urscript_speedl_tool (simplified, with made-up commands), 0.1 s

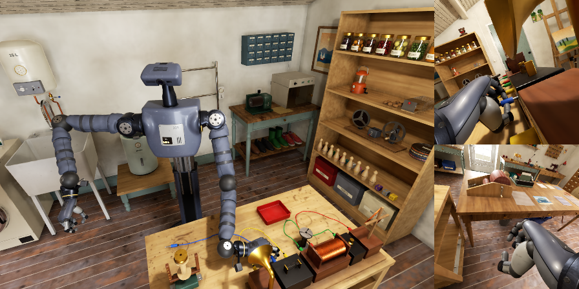R -645 797 669, 35 93 -9, -24 0 -97, 14, tips 17 26 106, 18 67 108, 6 44 74, -10 40 66, -21 39 60. L 211 907 564, 67 74 -12, -73 62 -28, 1, tips 17 -34 106, 19 -57 107, 7 -44 63, -11 -43 57, -22 -42 51. Base. Camera 1798, -2 50 86, 100 4 0

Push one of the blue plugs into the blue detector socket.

right: speedl(in_tool([0.000, 0.000, 0.000, 0.00, 0.00, 0.00]), a=5)
right: rq_move(217)
right: set_thumb([0.000, 0.000, 0.000])
right: set_index([0.000, 0.000, 0.000])
right: set_middle([0.000, 0.000, 0.000])
right: set_ring([0.000, 0.000, 0.000])
right: set_little([0.000, 0.000, 0.000])
left: speedl(in_tool([0.041, 0.001, 0.018, -0.02, 0.00, -0.03]), a=5)
left: rq_move(255)
left: set_thumb([0.003, -0.030, -0.020])
left: set_index([0.005, 0.022, -0.021])
left: set_middle([0.000, 0.000, 0.000])
left: set_ring([0.002, 0.001, -0.011])
left: set_little([0.000, 0.000, 0.000])
set_base([0.000, 0.000, 0.00])
